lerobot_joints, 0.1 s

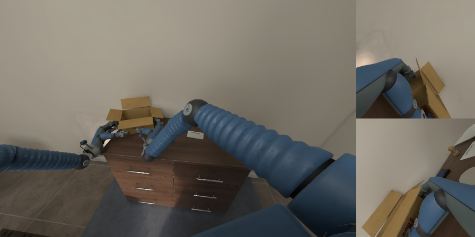R joints 88 -10 31 70 18 80 53, 908 19 74, 89 44 -7, 44 -90 -1, 141, tips 27 -9 198, 37 158 199, 7 158 200, -22 159 194. L joints 88 30 34 73 -62 54 84, 898 203 85, 43 -90 -3, -90 -43 -1, 141, tips 26 9 198, 37 -158 199, 7 -158 199, -22 -159 194. Torso joints 266. Camera 109 -21 634, 80 -22 -55, -26 -97 0
{"right_j1.pos": 88.3, "right_j2.pos": -9.5, "right_j3.pos": 30.9, "right_j4.pos": 69.9, "right_j5.pos": 18.2, "right_j6.pos": 79.9, "right_j7.pos": 53.0, "right_grip.pos": 92, "right_thumb_x.pos": 26.6, "right_thumb_y.pos": -8.9, "right_thumb_z.pos": 197.7, "right_index_x.pos": 36.9, "right_index_y.pos": 157.8, "right_index_z.pos": 199.3, "right_middle_x.pos": 7.0, "right_middle_y.pos": 158.2, "right_middle_z.pos": 199.5, "right_ring_x.pos": -22.0, "right_ring_y.pos": 159.3, "right_ring_z.pos": 193.7, "left_j1.pos": 87.8, "left_j2.pos": 30.3, "left_j3.pos": 33.8, "left_j4.pos": 73.1, "left_j5.pos": -61.9, "left_j6.pos": 54.3, "left_j7.pos": 84.4, "left_grip.pos": 92, "left_thumb_x.pos": 26.4, "left_thumb_y.pos": 8.8, "left_thumb_z.pos": 197.9, "left_index_x.pos": 37.0, "left_index_y.pos": -158.2, "left_index_z.pos": 199.5, "left_middle_x.pos": 7.1, "left_middle_y.pos": -158.2, "left_middle_z.pos": 199.5, "left_ring_x.pos": -22.0, "left_ring_y.pos": -159.5, "left_ring_z.pos": 193.6, "t1.pos": 266.5}

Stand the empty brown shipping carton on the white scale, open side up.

{"right_j1.pos": 88.7, "right_j2.pos": -8.4, "right_j3.pos": 29.8, "right_j4.pos": 69.6, "right_j5.pos": 14.5, "right_j6.pos": 75.7, "right_j7.pos": 55.0, "right_grip.pos": 92, "right_thumb_x.pos": 26.5, "right_thumb_y.pos": -9.4, "right_thumb_z.pos": 198.0, "right_index_x.pos": 37.0, "right_index_y.pos": 158.1, "right_index_z.pos": 199.0, "right_middle_x.pos": 7.0, "right_middle_y.pos": 158.1, "right_middle_z.pos": 199.5, "right_ring_x.pos": -22.0, "right_ring_y.pos": 159.1, "right_ring_z.pos": 193.7, "left_j1.pos": 87.6, "left_j2.pos": 29.1, "left_j3.pos": 34.4, "left_j4.pos": 72.3, "left_j5.pos": -59.8, "left_j6.pos": 53.4, "left_j7.pos": 83.2, "left_grip.pos": 91, "left_thumb_x.pos": 26.8, "left_thumb_y.pos": 8.4, "left_thumb_z.pos": 197.7, "left_index_x.pos": 37.0, "left_index_y.pos": -158.0, "left_index_z.pos": 199.0, "left_middle_x.pos": 7.1, "left_middle_y.pos": -157.9, "left_middle_z.pos": 199.5, "left_ring_x.pos": -22.0, "left_ring_y.pos": -159.3, "left_ring_z.pos": 193.7, "t1.pos": 266.5}
